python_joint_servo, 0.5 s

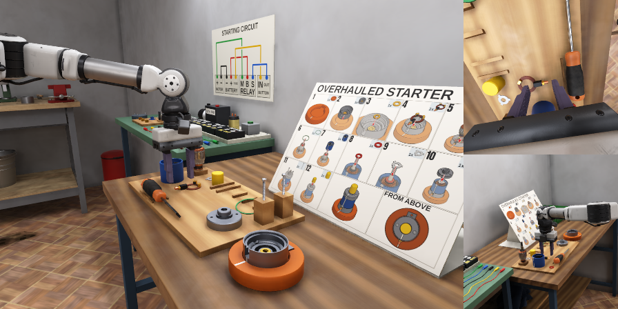R joints -54 99 99 105 83 79 57, 735 18 50, 0 -1 -100, -96 29 0, 44. Torso joints 609. Camera 241 -568 298, 74 63 -25, 64 -77 -2
arm.servo_j([-0.939, 1.721, 1.727, 1.828, 1.456, 1.375, 1.002])
arm.gripper.move(0.044)
torso.move(0.609)

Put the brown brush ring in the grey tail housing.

arm.servo_j([-0.937, 1.702, 1.752, 1.825, 1.483, 1.357, 1.026])
